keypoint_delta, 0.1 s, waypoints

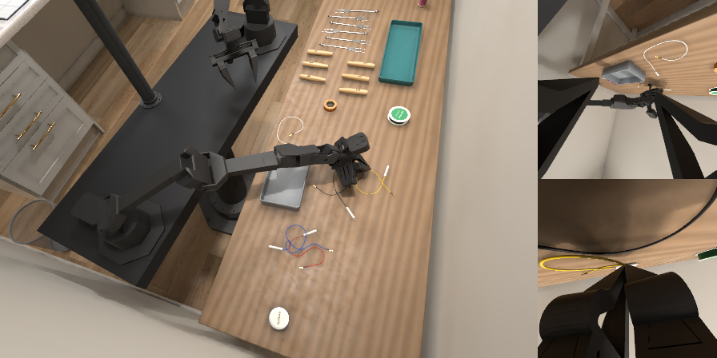R 217 794 438, 83 55 4, -6 1 100, 0. L -146 654 692, 29 64 -71, 93 0 38, 66. Camera 818, -9 88 46, 99 11 0

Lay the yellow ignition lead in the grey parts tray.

R501429500499500501499500501 L500500499500501501501500500
